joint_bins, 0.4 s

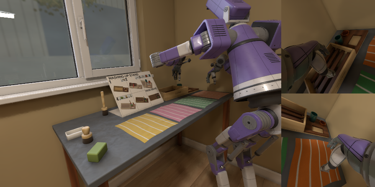R joints 45 22 -33 131 6 -104 42, 440 -98 118, 0 1 -100, 100 -3 0, 74, tips 15 2 124, 24 91 125, 7 91 125, -10 40 66. L joints 92 57 -72 119 44 -75 62, 522 186 169, 1 0 -100, -100 1 -1, 66, tips 15 -6 124, 24 -87 125, 6 -87 125, -10 -41 66. Torso joints 420. Base. Camera -683 688 329, 97 -12 -21, -14 -99 -8

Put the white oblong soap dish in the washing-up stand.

128 128 128 128 128 128 128 197 128 128 128 128 128 128 128 128 128 128 128 128 127 166 125 169 133 130 140 178 128 128 128 128 128 128 128 128 128 128 128 128 128 128 128 128
